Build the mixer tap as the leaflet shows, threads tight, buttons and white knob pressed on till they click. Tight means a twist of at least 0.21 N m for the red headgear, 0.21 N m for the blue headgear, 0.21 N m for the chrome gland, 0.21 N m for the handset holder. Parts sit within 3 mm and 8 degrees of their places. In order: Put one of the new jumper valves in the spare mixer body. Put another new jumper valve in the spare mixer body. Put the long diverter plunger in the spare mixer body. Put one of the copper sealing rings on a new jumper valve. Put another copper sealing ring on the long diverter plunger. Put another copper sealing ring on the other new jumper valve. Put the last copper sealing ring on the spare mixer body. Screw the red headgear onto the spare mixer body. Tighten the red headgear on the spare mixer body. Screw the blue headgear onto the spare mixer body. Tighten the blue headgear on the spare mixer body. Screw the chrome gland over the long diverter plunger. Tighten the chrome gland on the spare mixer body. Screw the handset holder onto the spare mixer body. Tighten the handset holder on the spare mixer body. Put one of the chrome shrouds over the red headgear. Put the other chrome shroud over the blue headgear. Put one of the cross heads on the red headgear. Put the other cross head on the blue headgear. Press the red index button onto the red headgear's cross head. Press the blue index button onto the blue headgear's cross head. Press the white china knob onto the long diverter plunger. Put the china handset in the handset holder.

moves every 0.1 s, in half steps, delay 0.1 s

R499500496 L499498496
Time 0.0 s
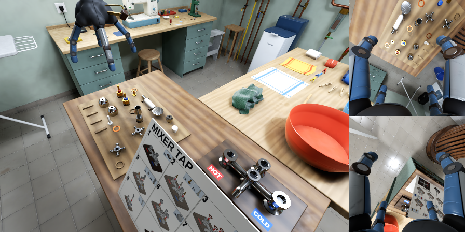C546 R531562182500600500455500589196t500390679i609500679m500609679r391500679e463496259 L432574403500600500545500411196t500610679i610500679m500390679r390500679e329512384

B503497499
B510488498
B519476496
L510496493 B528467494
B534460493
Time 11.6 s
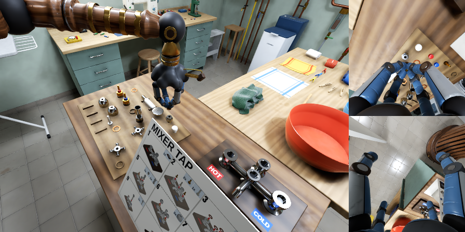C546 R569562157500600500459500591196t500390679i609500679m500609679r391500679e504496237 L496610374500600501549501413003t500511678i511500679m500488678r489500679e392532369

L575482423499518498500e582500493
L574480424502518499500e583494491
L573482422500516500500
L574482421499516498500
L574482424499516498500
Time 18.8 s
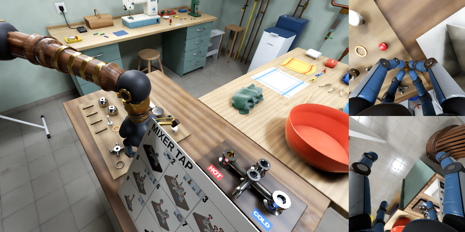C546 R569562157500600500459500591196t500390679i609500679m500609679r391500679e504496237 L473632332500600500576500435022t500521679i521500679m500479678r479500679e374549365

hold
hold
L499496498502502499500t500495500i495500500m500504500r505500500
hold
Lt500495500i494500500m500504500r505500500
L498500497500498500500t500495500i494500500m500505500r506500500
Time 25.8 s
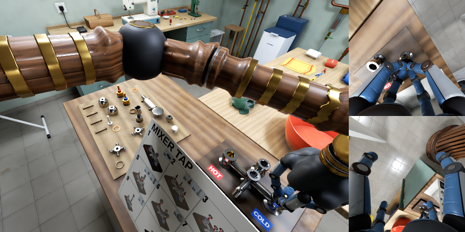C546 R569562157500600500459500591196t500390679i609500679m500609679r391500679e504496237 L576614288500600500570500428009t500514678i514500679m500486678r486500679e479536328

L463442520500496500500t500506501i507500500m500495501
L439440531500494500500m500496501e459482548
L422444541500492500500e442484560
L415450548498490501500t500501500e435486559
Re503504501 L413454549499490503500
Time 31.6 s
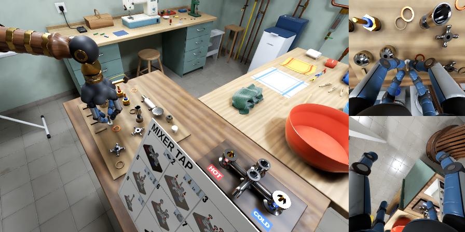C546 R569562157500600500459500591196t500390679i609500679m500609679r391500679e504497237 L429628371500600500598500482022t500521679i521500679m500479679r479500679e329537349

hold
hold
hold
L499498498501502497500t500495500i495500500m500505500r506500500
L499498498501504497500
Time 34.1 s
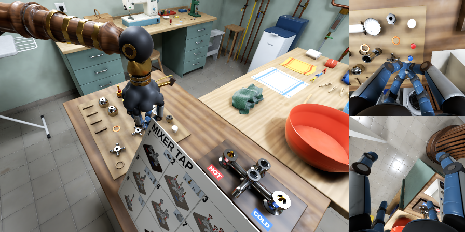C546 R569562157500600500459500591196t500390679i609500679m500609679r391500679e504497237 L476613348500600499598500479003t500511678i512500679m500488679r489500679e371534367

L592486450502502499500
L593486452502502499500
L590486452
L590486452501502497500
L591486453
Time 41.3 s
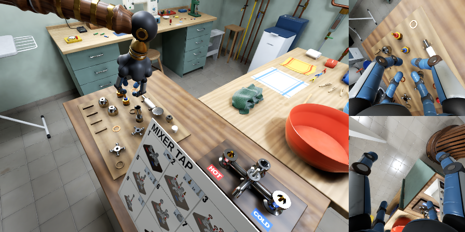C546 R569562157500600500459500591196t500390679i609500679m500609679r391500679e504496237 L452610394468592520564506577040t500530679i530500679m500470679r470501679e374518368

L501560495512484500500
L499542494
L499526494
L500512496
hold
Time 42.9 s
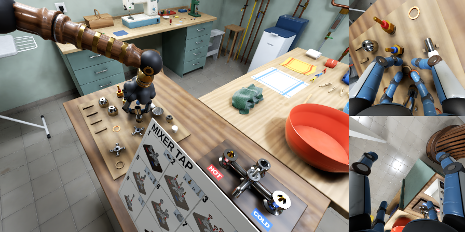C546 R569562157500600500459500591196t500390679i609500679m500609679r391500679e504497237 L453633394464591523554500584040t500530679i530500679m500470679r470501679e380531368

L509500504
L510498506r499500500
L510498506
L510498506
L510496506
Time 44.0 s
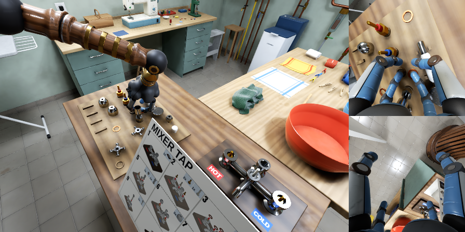C546 R569562157500600500459500591196t500390679i609500679m500609679r391500679e504496237 L457633397464591523555500584040t500530679i530500679m500470679r471500679e384532369

L497464499488500479500
L493444500486500476500e432494491
L493432500485500474500
L495432499483500475500
L497440499484500477500
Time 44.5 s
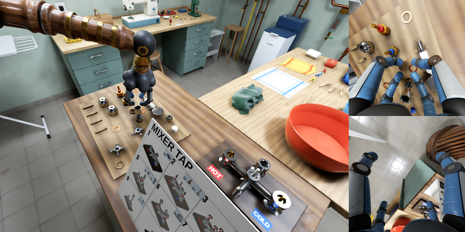C546 R569562157500600500459500591196t500390679i609500679m500609679r391500679e504496237 L457623397481597513555499584040t500530679i530500679m500470679r470500679e370530367

L497454499484500477500
L497468499485500479500
L497484499489500486500
hold
hold
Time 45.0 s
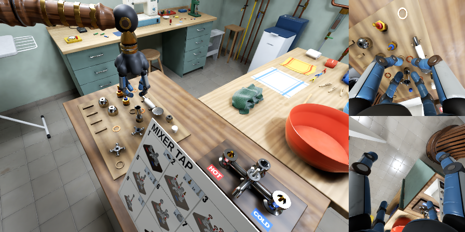C546 R569562157500600500459500591196t500390679i609500679m500609679r391500679e504497237 L457612397500600500555500584040t500530679i530500679m500470679r470500679e358530364

hold
Lt500504501i506500502m500496501r494500502
Lt500523506i532500507m500477506r466500508
Lt500546507i578500500m500449506r422500501
Lt500561502i598500482m500436501r402500482
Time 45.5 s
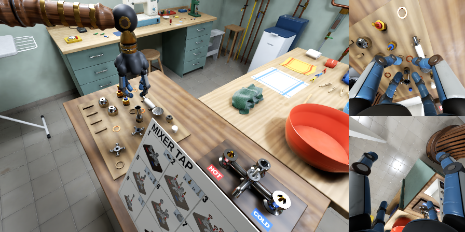C546 R569562157500600500459500591196t500390679i609500679m500609679r391500679e504497237 L457612397500600499555500584054t500538681i539500683m500464681r460500683e358530364

Lt500551495i572499478m500443494r429500478
Lt500533493r464500481
Lt500517495i516500489r487500491
Lt500508497i513500490r488500491
hold
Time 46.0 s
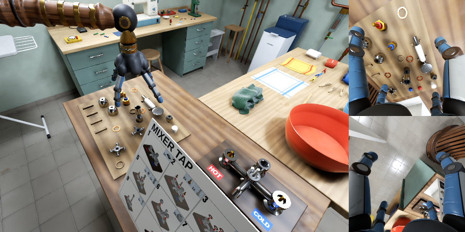C546 R569562157500600500459500591196t500390679i609500679m500609679r391500679e504497237 L457612397500600500555500584196t500609680i637500665m500392680r363500665e358530364

L498488497t500488500m500505500r495500495
L498474497t500486500m500511499
L495466508t500488500m500510499
L490462527502498499500t500493499m500510499
L482474552502492499500t500495500m500511500
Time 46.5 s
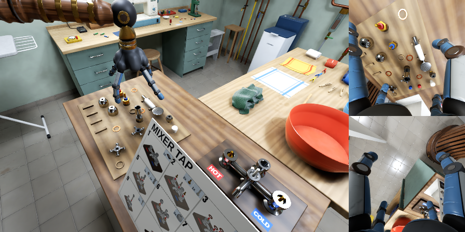C546 R569562157500600500459500591196t500390679i609500679m500609679r391500679e504497237 L456608398500600500555500584177t500597679i646500658m500401679r359500662e358528364

L475498575500484500500t500496500m500512500
L470518587500482500500t500494500m500512500
L470528590500480500500t500493500m500512500
L471538585503480501500t500492500m500512500
L474550578503480501500t500492500m500512500
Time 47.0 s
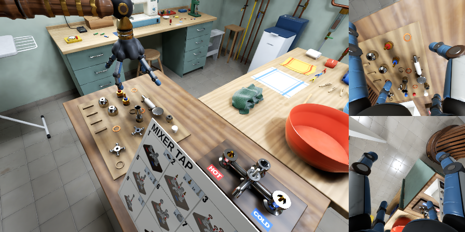C546 R569562157500600500459500591196t500390679i609500679m500609679r391500679e504497237 L450609419500600499543501590150t500588679i646500658m500418679r359500662e361528364

L479562559503480501500t500492500m500512500
L486570536504480500500t500492500m500512500
L493570516504482500500t500492500m500512500
L498560504503482501500t500492500m500512500
L498546497503486501500t500491500m500512500
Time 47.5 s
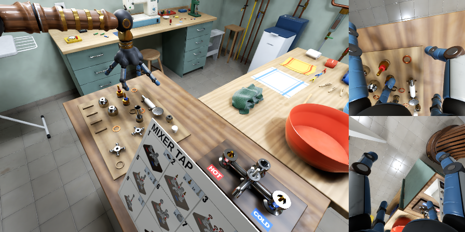C546 R569562157500600500459500591196t500390679i609500679m500609679r391500679e504497237 L445626434500600499525501597119t500575679i646500658m500437679r359500662e367538365

L500532496t500488500m500512500e511526498
L500518496t500488500m500512498e508520498
Lt500488500m500512493e509512499
Lt500488500m500511490
L499498498t500488500m500511487
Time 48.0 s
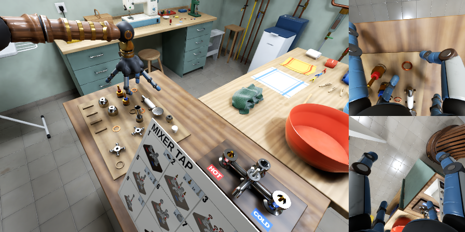C546 R569562157500600500459500591196t500390679i609500679m500609679r391500679e504496237 L445635434500600500519500598083t500558679i646500658m500455676r359500662e368543365

Lt500488494m500512491
Lt500488489m500504495
Lt500489487m500503498
Lt500488490m500503499
Lt500493498i499500500m500503499r495500496
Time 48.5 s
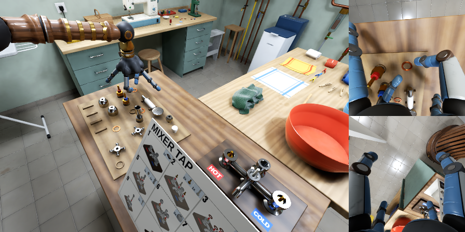C546 R569562157500600500459500591196t500390679i609500679m500609679r391500679e504496237 L445635434500600500519500598049t500537668i646500658m500469663r359500662e368543365

Lt500501503i496500503m500506497r498500498
Lt500505502i501500499m500501500r495500496
Lt500500497
Lt500496496
Lt500495497
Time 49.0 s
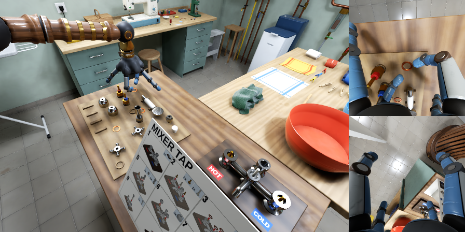C546 R569562157500600500459500591196t500390679i609500679m500609679r391500679e504496237 L445635434500600500519500598042t500534666i645500658m500472662r357500661e368543365

Lt500496499
Lr497500497
hold
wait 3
L500506496
L500516496
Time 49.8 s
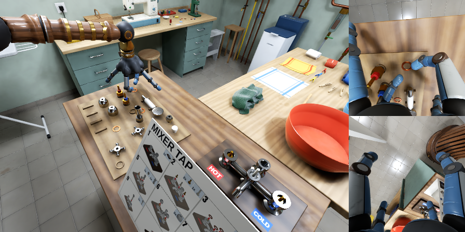C546 R569562157500600500459500591196t500390679i609500679m500609679r391500679e504496237 L445635434500600500519500598037t500528663i646500657m500472662r356500660e368543365

L499520498
L499518498
L501514497
L500508496
L498502497
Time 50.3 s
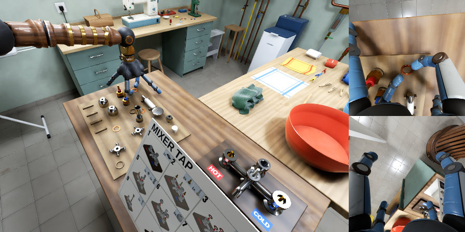C546 R569562157500600500459500591196t500390679i609500679m500609679r391500679e504496237 L445640434500600500519500598037t500528663i646500657m500472662r356500660e369546365

hold
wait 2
Lt500495500m500504500r498500498
hold
Lt500496500m500504500
Lt500496501m500504501
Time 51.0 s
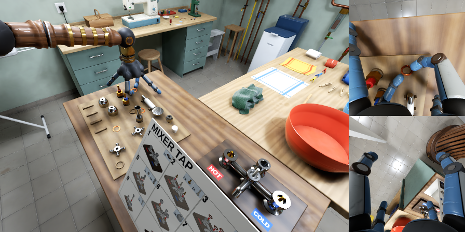C546 R569562157500600500459500591196t500390679i609500679m500609679r391500679e504496237 L445641434500600500519500598030t500524662i646500657m500475662r357500660e369546365

Lt500496501m500504501
Lt500501500m500500501
Lt500499498i498500502m500503497r498500498
Lt500497497i493500506m500505496r502500502
Lt500497498m500504497r505500504
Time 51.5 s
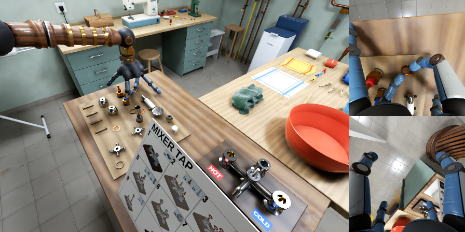C546 R569562157500600500459500591196t500390679i609500679m500609679r391500679e504496237 L445641434500600500519500598026t500522663i646500657m500477663r358500661e369546365

Li492500506r506500505
Li492500506r506500505
Li492500506r505500504
Li492500505
L500498496i492500505
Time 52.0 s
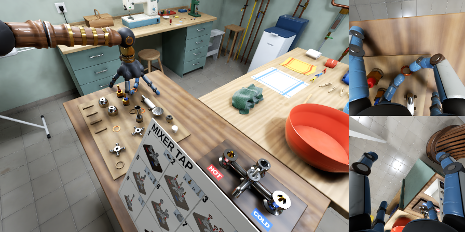C546 R569562157500600500459500591196t500390679i609500679m500609679r391500679e504496237 L445641434500600500519500598026t500522662i634500667m500477662r365500667e369546365

L500494496i492500505
L499486498i492500504r501500501
L499474498
L507462489500506500500
L520450474500514500500
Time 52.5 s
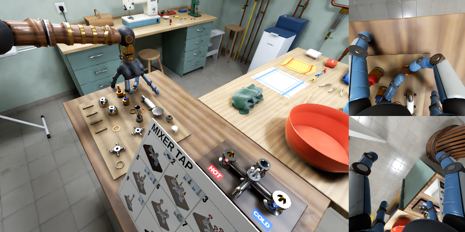C546 R569562157500600500459500591196t500390679i609500679m500609679r391500679e504496237 L445638434500600500519500598026t500522662i622500674m499477662r368500669e369545365

L537444457500518500500
L554450438500518500500
L565458429500520500500
L569464424498520501500
L571466423497518499500
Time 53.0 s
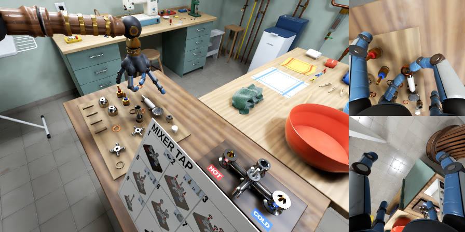C546 R569562157500600500459500591196t500390679i609500679m500609679r391500679e504496237 L457626421500600501535499594026t500522662i621500674m499477662r368500669e369537366

L570468422499518498500
L570470422500520500500
L570472422498520501500e551500507
L570474422497518499500e551498507
L570476422499518498500e552496506
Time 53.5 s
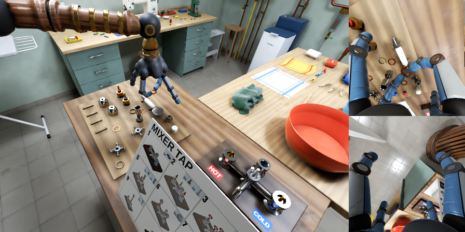C546 R569562157500600500459500591196t500390679i609500679m500609679r391500679e504496237 L475618402500600501550499587026t500522662i621500674m499477662r368500669e378534368

L570476422500520500500
L571480421498520501500
L571486421497518499500
L571486421499518498500
L570490419500520500500
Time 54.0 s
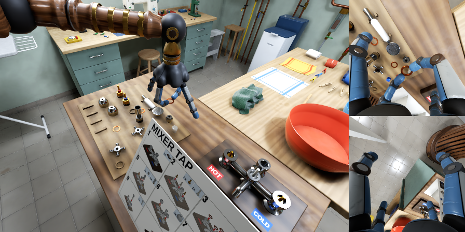C546 R569562157500600500459500591196t500390679i609500679m500609679r391500679e504497237 L497612378500600500566500575026t500522662i621500674m499477662r368500669e393531369

L570492419500520500500
L571494421499518498500
L571498421499518498500
L571500421500518500500e587516481
L571502421500520500500e585516478
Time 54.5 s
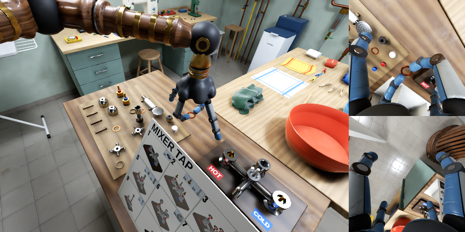C546 R569562157500600500459500591196t500390679i609500679m500609679r391500679e504496237 L518611356500600500579500561026t500522662i621500674m499477662r368500669e414530367

L572502418501520497500
L570502419501518497500
L568504423499518498500
L564506427500520500500
L554508438502520499500
